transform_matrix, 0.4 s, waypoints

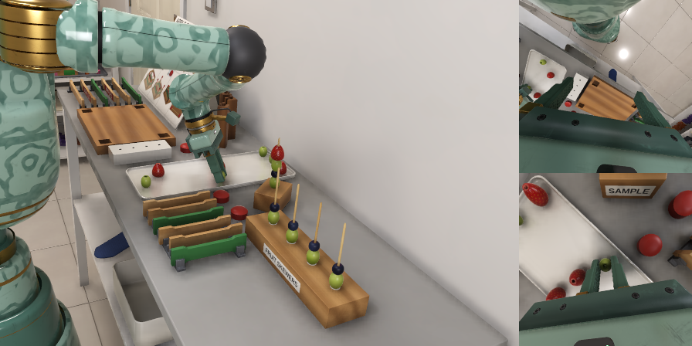R 472 -213 24, 22 -31 -93, -81 -58 0, 20. L 255 138 282, 0 0 -100, 0 100 0, 110. Base. Camera -282 -969 548, 69 58 -43, 67 -74 8
right matrix: 0.538 -0.813 0.221 0.472 -0.753 -0.582 -0.306 -0.213 0.378 -0.002 -0.926 0.024; gripper: 0.020
left matrix: -1.000 0.000 -0.001 0.255 0.000 1.000 0.000 0.138 0.001 0.000 -1.000 0.282; gripper: 0.110
base: 0.000 0.000 0.000

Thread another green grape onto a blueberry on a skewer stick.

right matrix: 0.552 -0.803 0.225 0.468 -0.744 -0.596 -0.302 -0.226 0.376 -0.001 -0.927 0.055; gripper: 0.018
left matrix: -1.000 0.000 0.000 0.255 0.000 1.000 0.000 0.138 0.000 0.000 -1.000 0.282
